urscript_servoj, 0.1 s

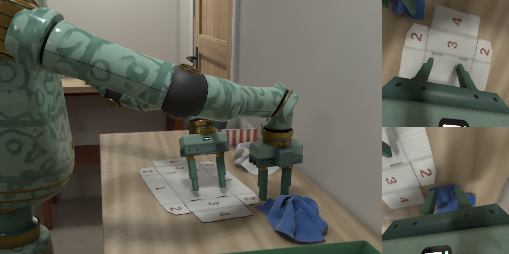R joints 72 17 -79 52 100 -96 -31, 584 -173 30, 0 0 -100, 100 8 0, 44. L joints 52 6 -64 78 81 -89 -3, 460 -76 27, 3 -42 -91, -100 -6 0, 57. Torso joints 389. Base. Camera 144 -1097 443, 25 94 -25, 97 -25 1
servoj([1.2623, 0.3044, -1.3754, 0.9060, 1.7396, -1.6802, -0.5497]) # right
rq_move(152) # right
servoj([0.9051, 0.1026, -1.1151, 1.3558, 1.4201, -1.5449, -0.0509]) # left
rq_move(122) # left
set_torso([0.389])
set_base([0.000, 0.000, 0.0000])

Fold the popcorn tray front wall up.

servoj([1.2695, 0.3564, -1.3932, 1.0949, 1.7677, -1.7369, -0.3911]) # right
rq_move(145) # right
servoj([0.8902, 0.2121, -1.0870, 1.4295, 1.4657, -1.5550, -0.0862]) # left
rq_move(134) # left
set_base([0.000, 0.000, -0.0003])
